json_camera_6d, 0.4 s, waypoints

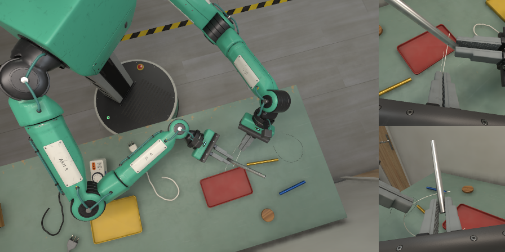R 138 119 844, 85 51 11, -50 85 -16, 11. L 194 75 854, -34 73 60, -88 -47 6, 1. Camera 1824, 0 -18 -98
{"right": {"position": [0.138, 0.119, 0.844], "rotation": [0.174, -0.079, -0.982, -0.497, 0.854, -0.157], "gripper": 0.011}, "left": {"position": [0.194, 0.075, 0.854], "rotation": [-0.320, 0.506, -0.801, -0.883, -0.465, 0.059], "gripper": 0.001}}

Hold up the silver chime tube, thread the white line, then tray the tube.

{"right": {"position": [0.138, 0.119, 0.844], "rotation": [0.174, -0.079, -0.982, -0.497, 0.854, -0.157], "gripper": 0.000}, "left": {"position": [0.183, 0.092, 0.844], "rotation": [-0.370, 0.599, -0.710, -0.881, -0.469, 0.063], "gripper": 0.005}}
